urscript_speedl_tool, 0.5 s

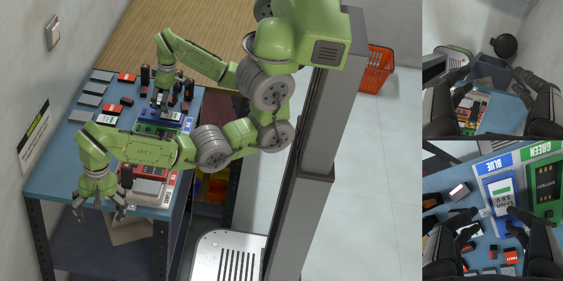R -62 1162 1465, 0 100 0, -39 0 -92, 50, tips 18 -33 147, 18 33 147, -18 33 146, -18 -33 146. L -193 1062 871, 0 100 0, -99 0 -13, 76, tips 18 46 146, 18 -46 147, -18 -46 147, -18 46 147. Base. Camera 1226, 6 67 74, 100 -9 0

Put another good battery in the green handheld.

speedl(in_tool([-0.105, -0.054, 0.001, 0.01, 0.00, 1.79]), a=5) # right
rq_move(154) # right
set_thumb([0.000, 0.000, 0.000]) # right
set_index([0.000, 0.000, 0.000]) # right
set_middle([0.000, 0.000, 0.000]) # right
set_ring([0.000, 0.000, 0.000]) # right
speedl(in_tool([0.000, 0.001, 0.000, 0.00, 0.00, 0.00]), a=5) # left
rq_move(100) # left
set_thumb([0.000, 0.000, 0.000]) # left
set_index([0.000, 0.000, 0.000]) # left
set_middle([0.000, 0.000, 0.000]) # left
set_ring([0.000, 0.000, 0.000]) # left
set_base([0.000, 0.000, 0.000])
